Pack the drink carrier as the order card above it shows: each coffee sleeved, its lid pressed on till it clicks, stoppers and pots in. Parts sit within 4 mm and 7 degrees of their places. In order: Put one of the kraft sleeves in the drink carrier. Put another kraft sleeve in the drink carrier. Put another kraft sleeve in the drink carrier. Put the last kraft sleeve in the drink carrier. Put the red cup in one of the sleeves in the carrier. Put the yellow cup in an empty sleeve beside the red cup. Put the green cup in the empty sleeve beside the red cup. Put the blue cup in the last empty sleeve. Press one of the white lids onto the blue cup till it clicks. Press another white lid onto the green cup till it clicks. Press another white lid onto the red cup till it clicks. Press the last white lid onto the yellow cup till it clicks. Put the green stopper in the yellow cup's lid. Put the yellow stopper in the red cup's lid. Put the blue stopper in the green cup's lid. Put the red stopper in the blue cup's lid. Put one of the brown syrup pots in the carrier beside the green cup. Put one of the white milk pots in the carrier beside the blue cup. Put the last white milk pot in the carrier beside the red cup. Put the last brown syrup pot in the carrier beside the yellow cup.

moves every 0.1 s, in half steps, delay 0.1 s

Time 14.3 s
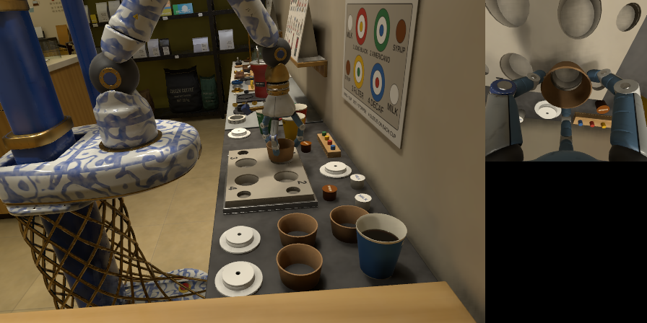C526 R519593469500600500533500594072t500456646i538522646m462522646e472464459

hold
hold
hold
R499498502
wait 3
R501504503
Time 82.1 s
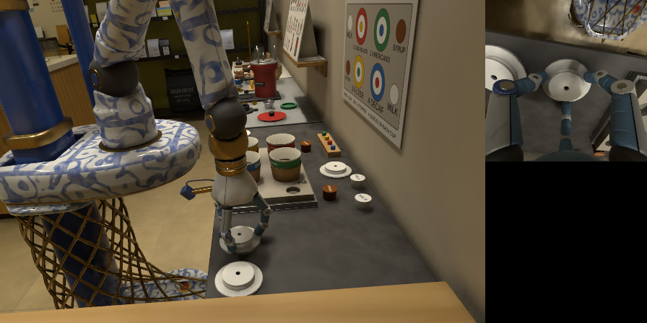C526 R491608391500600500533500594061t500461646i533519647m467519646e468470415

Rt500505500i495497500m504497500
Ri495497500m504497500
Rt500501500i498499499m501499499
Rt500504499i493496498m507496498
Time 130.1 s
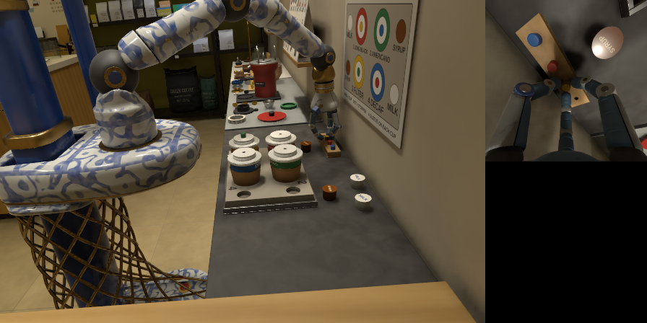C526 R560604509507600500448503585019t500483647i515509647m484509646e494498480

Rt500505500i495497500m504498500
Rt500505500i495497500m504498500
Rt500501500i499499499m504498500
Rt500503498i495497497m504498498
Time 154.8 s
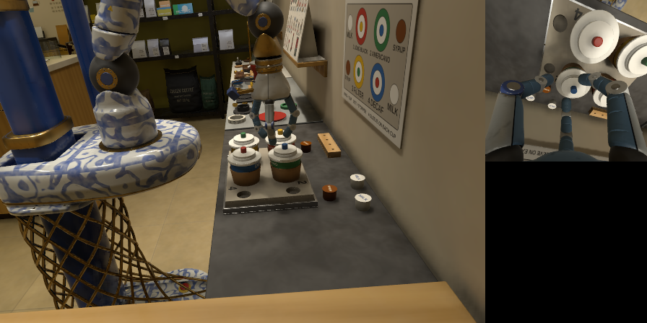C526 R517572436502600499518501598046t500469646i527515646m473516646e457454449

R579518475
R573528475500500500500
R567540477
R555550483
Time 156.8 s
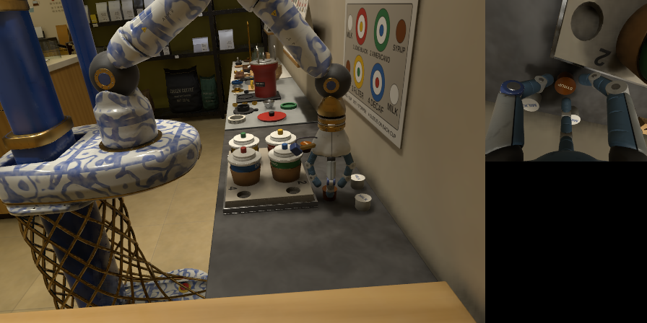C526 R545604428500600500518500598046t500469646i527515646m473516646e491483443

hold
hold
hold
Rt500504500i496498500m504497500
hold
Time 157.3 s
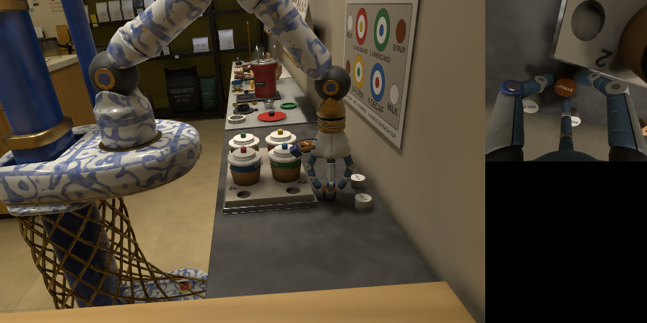C526 R545605428500600500518500598046t500469646i527515646m473516646e491484443

hold
Rt500504500i496498500m504498500
Rm504498500
Rt500504500i497498500m504498500
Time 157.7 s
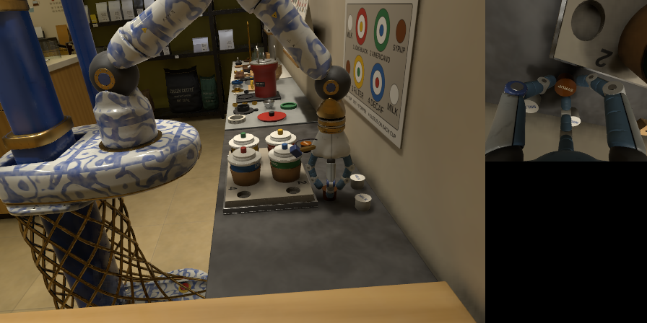C526 R545605428500600500518500598036t500474646i522513646m478513646e491484443

Rt500501500i496498500m504498500
Rt500503499i496498498m504497498
Rt500507498i491495496m509494496
Rt500511496i487492494m513492493
R500490500i488493494
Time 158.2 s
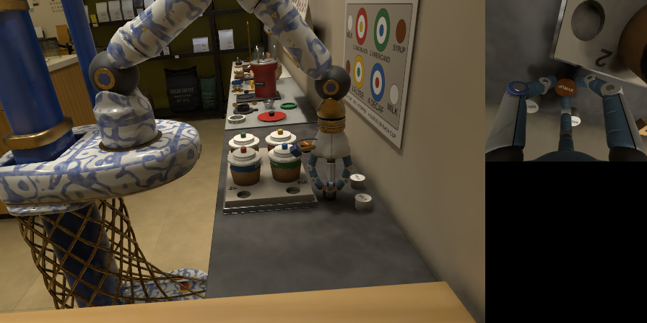C526 R545605428500600500518500598032t500475646i521512646m479512646e491484443

R498474499
R498450499
R496424499
R490416499500498500500e462454512
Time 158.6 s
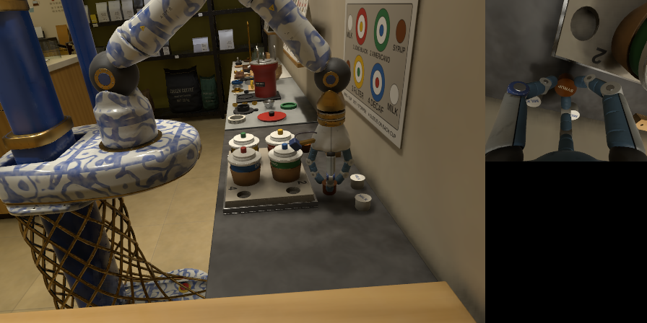C526 R545599428500600500518500598030t500476646i520511646m480511646e489480443

R485426499500496500500
R473442499499492502500
R455458497499484502500
R440474496500478500500
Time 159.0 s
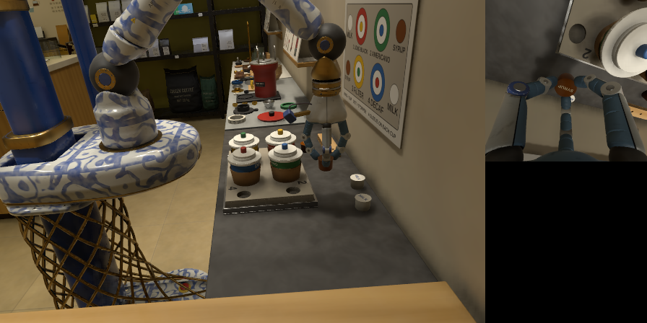C526 R541583427500600500515500599030t500476646i520511646m480511646e480470445

R432486495502474501500
R436500494501476503500
R453516496499482502500
R471536498499490502500
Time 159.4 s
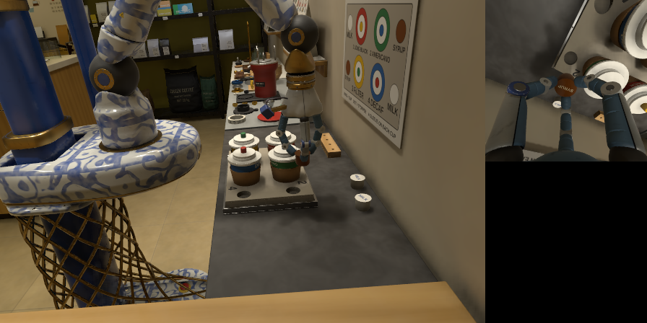C526 R527580426501600500497500600030t500476646i520511646m480511646e469462443

R484556498
R492562499
R498550499
R500530500
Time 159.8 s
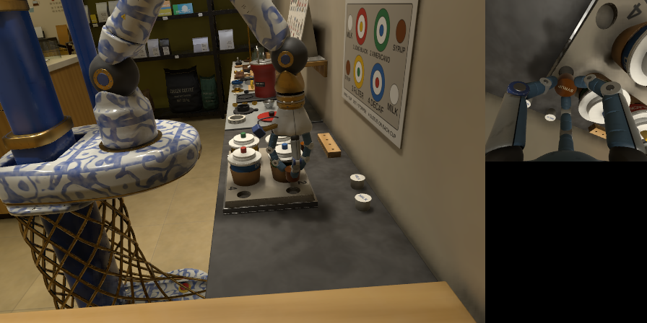C526 R523591426500600500492500600030t500476646i520511646m480511646e474465441

R500512500
hold
hold
hold
hold
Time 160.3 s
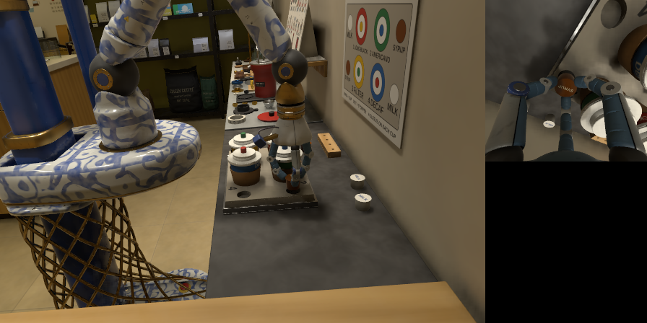C526 R523595426500600500492500600030t500476646i520511646m480511646e476467441

R498502499t500510495i489493495m511494495
R498506499
R500508500
R499508502
R499508502
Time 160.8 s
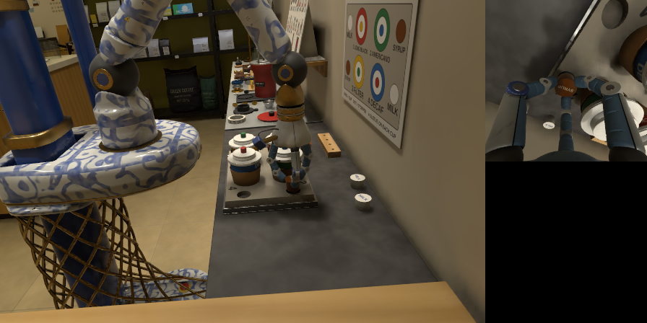C526 R523596426500600500492500600030t500476646i520511646m480511646e477468440

R500508500
R500508500
R500508500
R500510500
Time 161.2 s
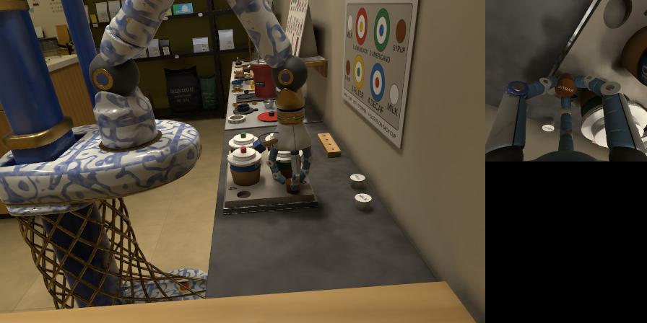C526 R523598426500600500492500600030t500476645i520511646m480511646e478469440

R500510500
R500506500
hold
hold
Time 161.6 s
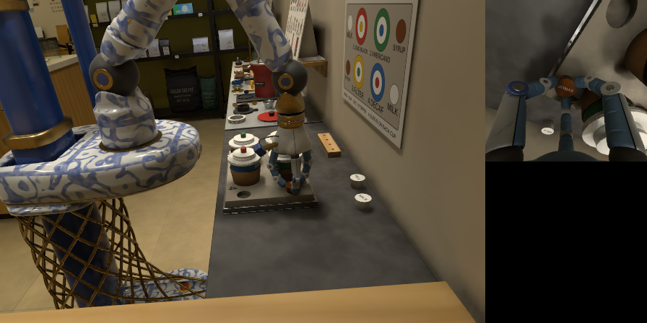C526 R523600426500600500492500600030t500476645i520511646m480511646e479470440

Rt500508497i492494496m508495496
Rt500503499i497498499m503498499
Rt500499500i501500500m499500500
Rt500499500i501501500m499501500
Rt500498500i501501500m499501500
Rt500498500i502501500m498501500
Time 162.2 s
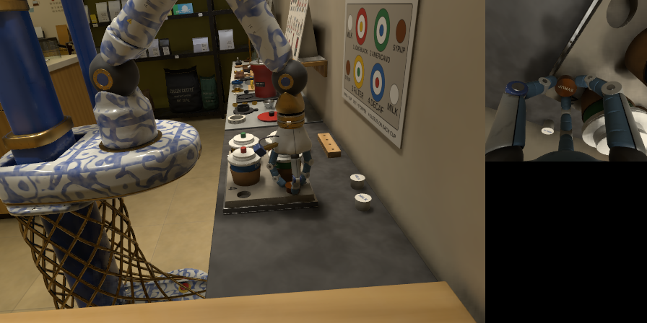C526 R523600426500600500492500600034t500474646i522512646m479512646e479470440

Rt500496500i503502500m497502500
Ri504502500m496502500
Rm496502500
Rt500498500i503502500
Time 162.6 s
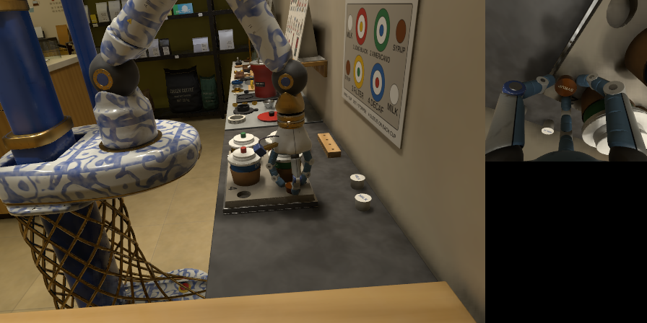C526 R523600426500600500492500600040t500471646i524514646m476514646e479470440

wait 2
Rt500499501
R500498500
R500494500
R498480499
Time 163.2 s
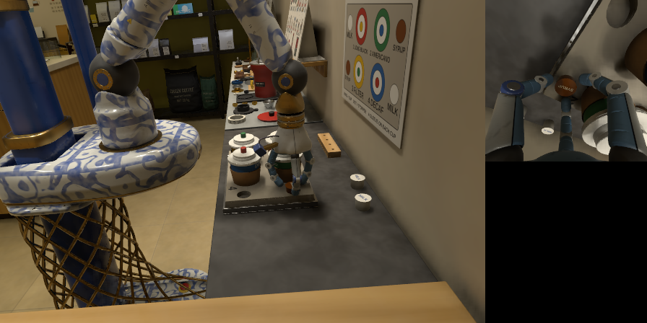C526 R523600426500600500492500600046t500468647i527516646m473515646e479470440

R498462499
R500442500e467470514
R500430500e462466516
R504440499
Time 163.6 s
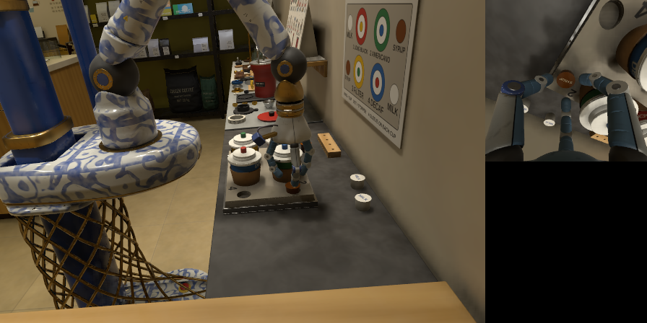C526 R523591426500600500492500600046t500468647i527516646m473515646e474466441

R510462497
R529484491500496500500
R550500486500492500500
R569520480500490500500
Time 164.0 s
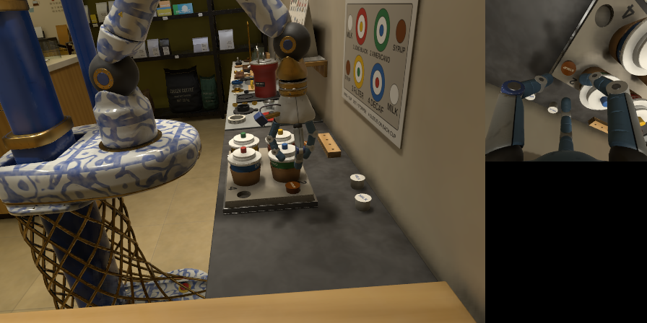C526 R526582425500600500491500600046t500468647i527516646m473515646e470463442

R585534475500486500500
R590540473500484500500
R590544473500482500500
R586546473501484498500
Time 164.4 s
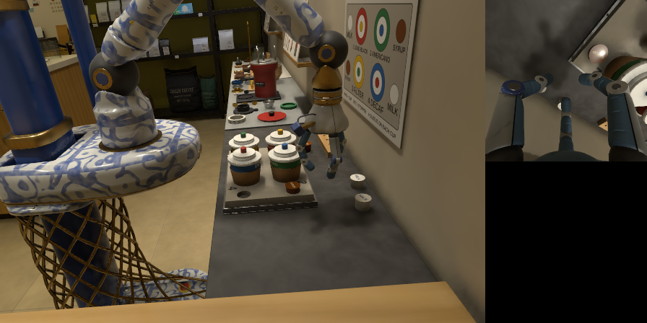C526 R544588420499600500481500598046t500468647i527516646m473515646e483475438

R578544477499488496500
R555538483
R528530493499496497500
R511516498
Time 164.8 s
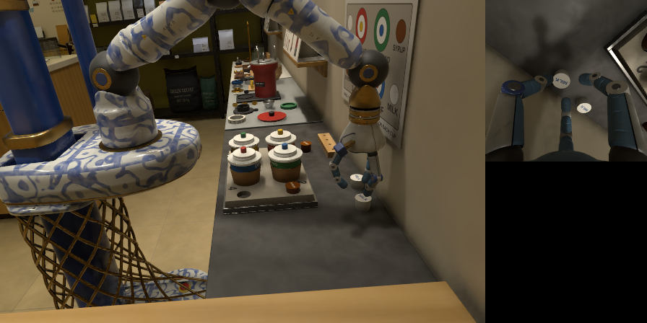C526 R560598415499600500472500596046t500468647i527516646m473515646e494491433

hold
hold
hold
hold
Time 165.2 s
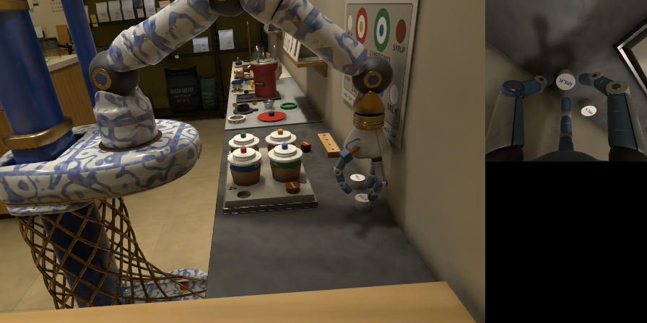C526 R561600415500600500471500596046t500468647i527516646m473515646e495493433

R502512501
R502526501
R501524498
R500516500
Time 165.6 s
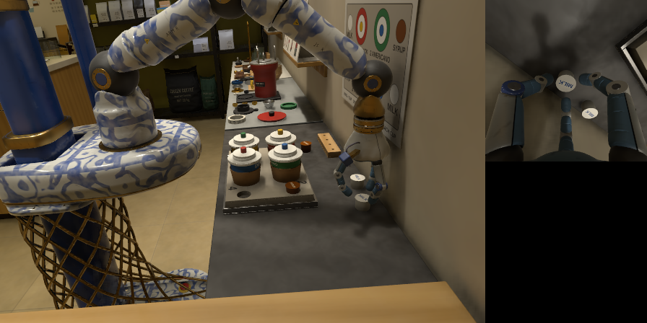C526 R562603415500600500471500596046t500468647i527516646m473515646e496495433

R500508500
hold
hold
hold
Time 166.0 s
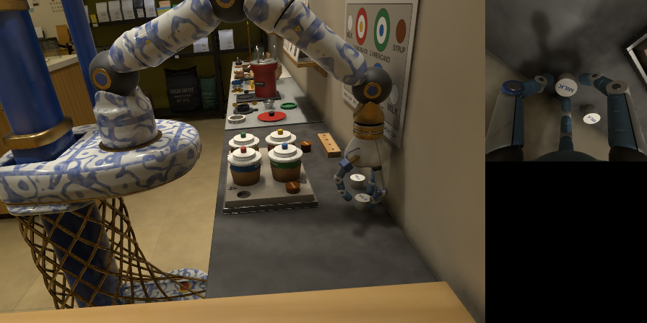C526 R562605415500600500471500596046t500468647i527516646m473515646e497497432

Rt500506500i497498501m504498501
hold
Ri496498500m504498500
Rt500506500i495497500m505497500
Rt500506500i495497500m505497500
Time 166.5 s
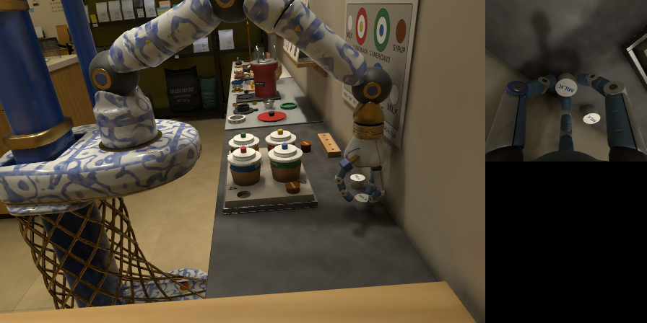C526 R562605415500600500471500596038t500474647i525514647m477514647e497497432

Rt500506500i495498500m505497500
Rt500503499i497499499m503498499
Rt500506497i492496496m508495496
Rt500510495i487492494m514492493
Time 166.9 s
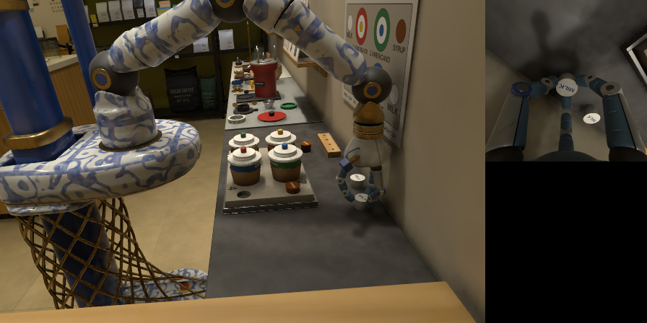C526 R562605415500600500471500596033t500477648i522513647m479513648e497496432

Rt500512495i486491493m515491492
R496492501t500511495e497492508
R489478502500502500500e492478510
R471464505500504500500i486493494e478456507
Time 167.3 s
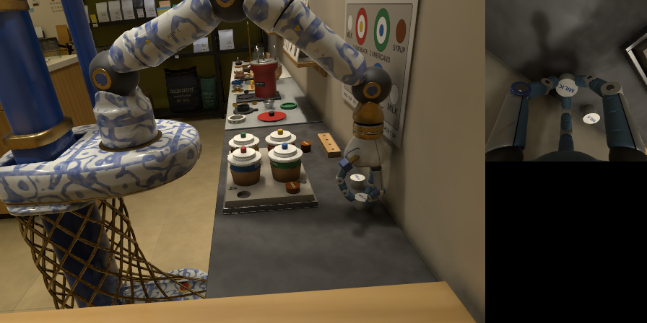C526 R561604415500600500471500596030t500478647i521512646m480512647e496496433

R444458508500508500500t500508497i491495496m509494496e465436509
R422456511502512501500i490495496m510494496e453424513
R411458513501514503500t500509496i488494495m512493494e446424515
R405462515501516503500t500510496i487493494m513492494e443428516
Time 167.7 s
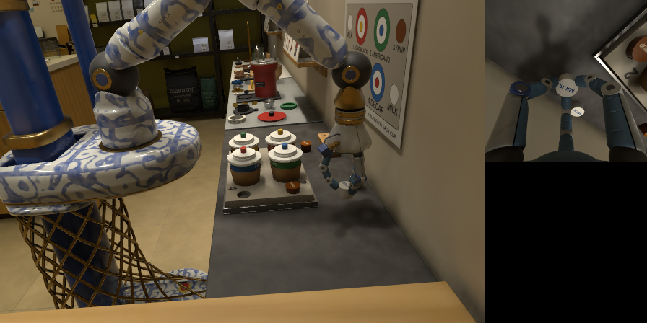C526 R550596416501600500477500597031t500478647i521512646m480512647e489482435

R404464515501520503500t500511495m514491493
R401466516499520502500i487492494
R401468516499520502500
R401470516501520503500
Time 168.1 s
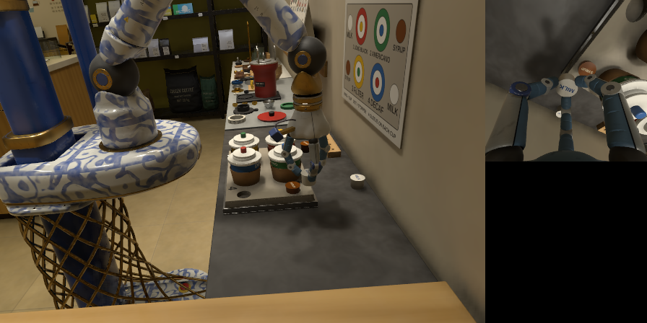C526 R529588419501600500491500600030t500478646i521512646m480512646e475467439

R401474516501520503500
R404478515501518503500
R411482513501516503500
R426494510501512503500
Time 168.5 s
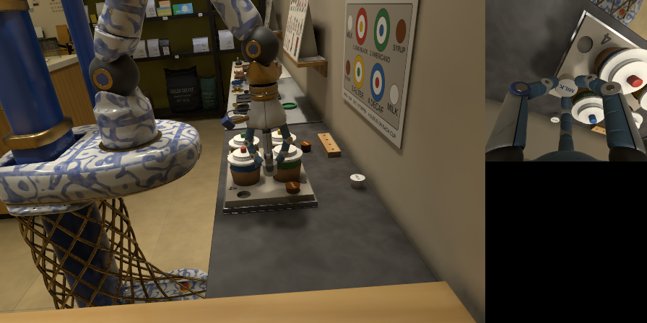C526 R507582423502600500506500600030t500478646i521512646m480512646e459456442

R446510508501508504500
R466528505t500509496i489494495m512493494
R480550503499502502500t500507497i491495496m510494495
R489556500
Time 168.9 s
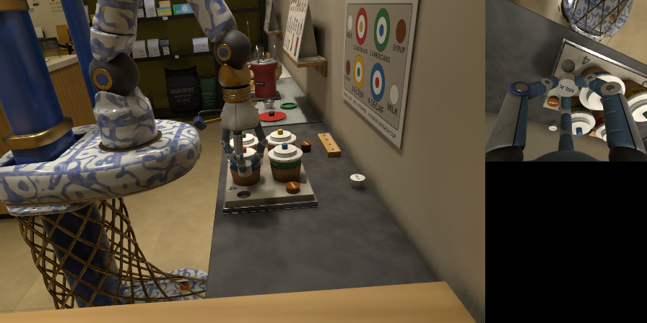C526 R494584424500600500512500599030t500478646i521512646m480512646e454453443

R496546501t500509497i489494495m511493495
R498530499t500510496i488493494m513492494
Rt500511496i487492494m514492494
Rt500509497i489494496m512493495
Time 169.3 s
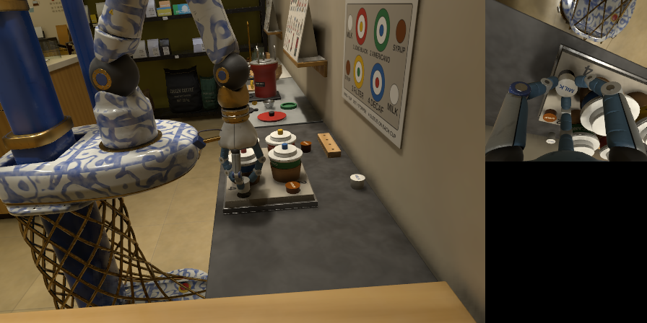C526 R493594424500600500513500599031t500478646i521512646m479512646e462458440

Rt500508497i491495497m510494496
R500500500
Ri491495496
hold
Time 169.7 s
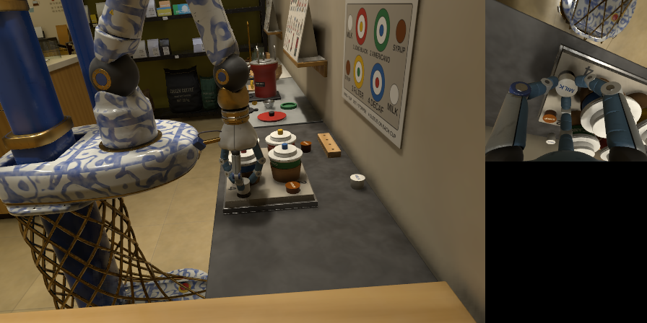C526 R493595424500600500513500599031t500478647i521512646m479512646e462458440

hold
R500502500
R500506500
R502508501
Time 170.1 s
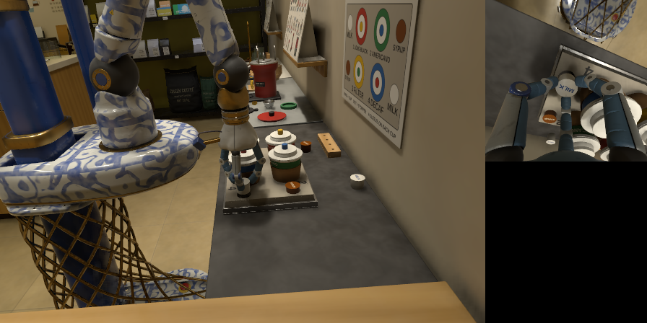C526 R493595424500600500513500599031t500478647i521512646m479512646e463458439

R502510501
R500510500
R500508500
R500508500
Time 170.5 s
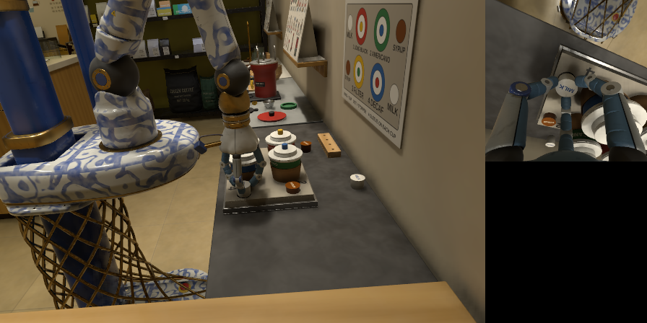C526 R493597424500600500513500599031t500478647i521512646m479512646e465460439

R500510500
R500510500
R500510500
hold
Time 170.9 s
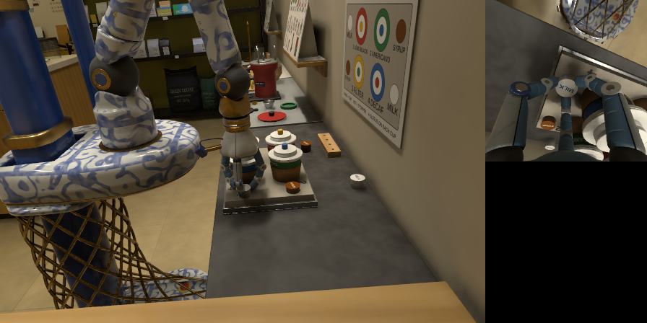C526 R493599425500600500513500599031t500478647i521512646m479512646e467461438

R500502500
hold
hold
Rt500506498i493496497m508496497
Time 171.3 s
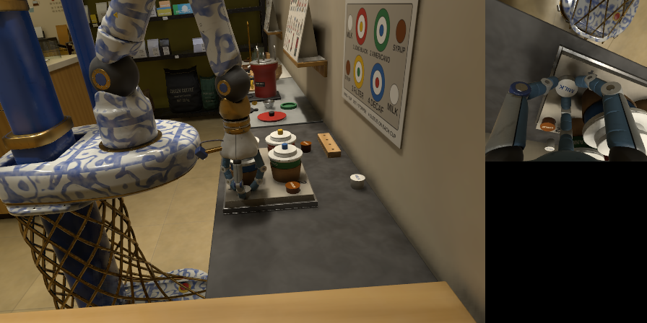C526 R493600425500600500513500599031t500478646i521512646m479512646e467461437

Rt500502499i498499499m503499499
R500500500502500501500t500499500i501500500m499500500
R500498500t500498500i501501500m499500500
R500498500503500499500t500498500i501501500m498501500
R500496500t500498500i502501500m498501500
R500482500t500494500i505503500m495503500
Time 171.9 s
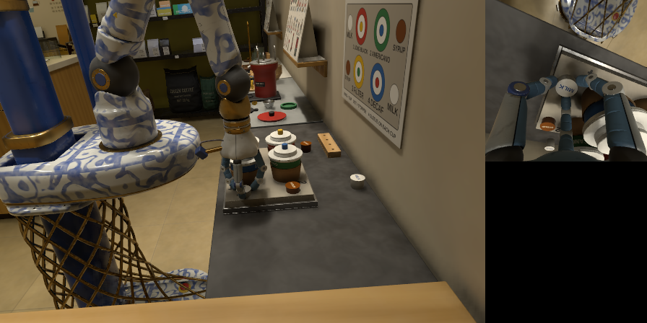C526 R493600425500600501513499599035t500475647i523513646m478513647e467461436

R500462500t500491500i507504500m493504500
R500436500t500492500
R504418501502502501500
R509422503503504499500
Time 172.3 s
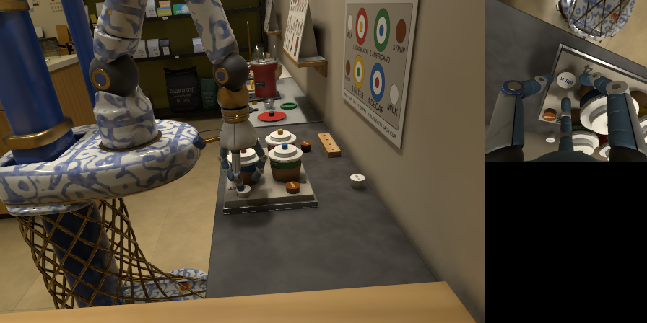C526 R493591425501600501513499599049t500467647i528517646m472516647e459456439

R520436505502506501500t500499500
R534456506502512501500
R548474508502518501500
R558484510502526501500e529510513
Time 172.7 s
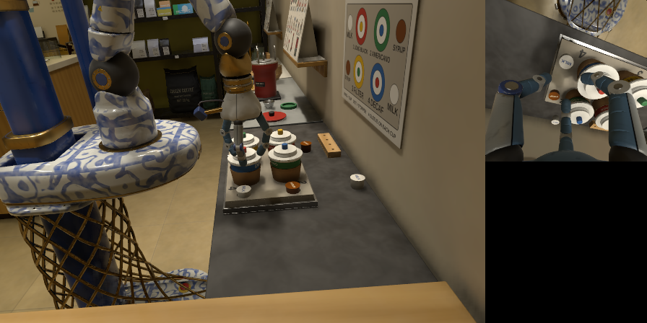C526 R498577426501600502519497598053t500465647i530517646m470517647e449452443

R564488512502532501500
R564490512501534498500
R562492511501534498500
R559494512501534498500
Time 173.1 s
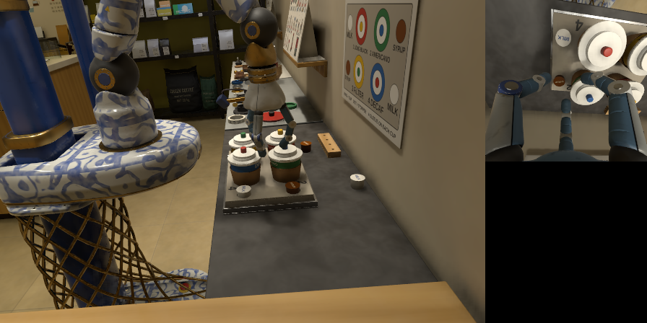C526 R511574428501600503540497591053t500465647i530517646m470517647e456454446

R555496511501534498500
R554502510501534496500
R554508510501534496500
R554514510501534498500
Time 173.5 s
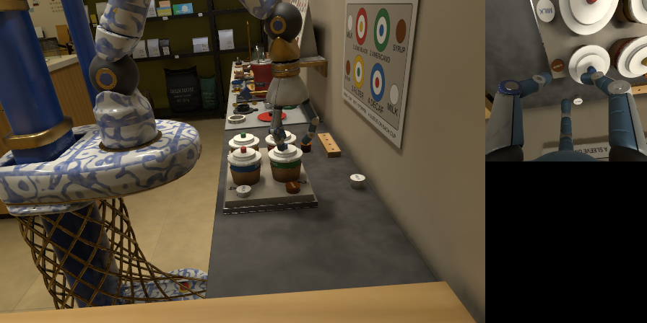C526 R524573431503600503563496577053t500465647i530517646m470517647e463458448

R554522509501534498500
R554528510501534496500
R554532510501534496500
R555534511501532498500
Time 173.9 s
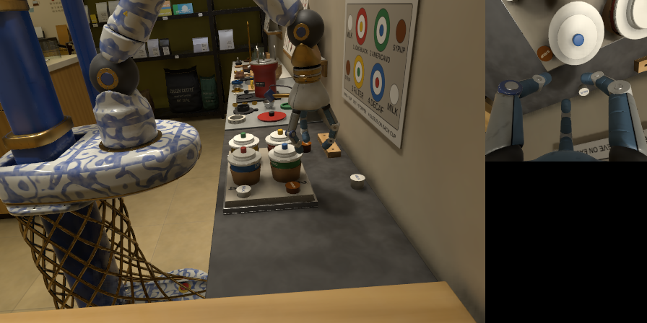C526 R536578433505600503582495558053t500465647i530517646m470517647e473464450

R557536512501532498500
R562540511499534496500
R566544513499534496500
R566548513501532498500
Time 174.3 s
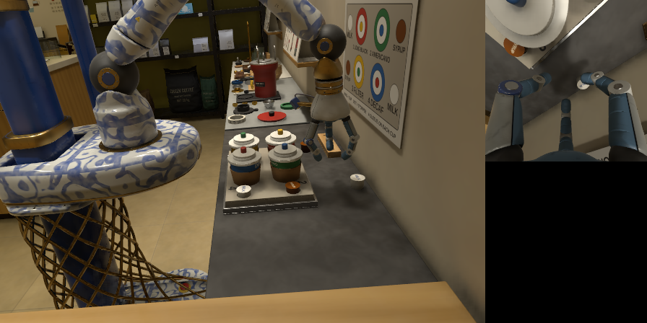C526 R549587436506600502594494535053t500465647i530517646m470517647e484474454

R564548512501528498500
R547542510499518497500
R526532505499508497500
R510516501501504498500
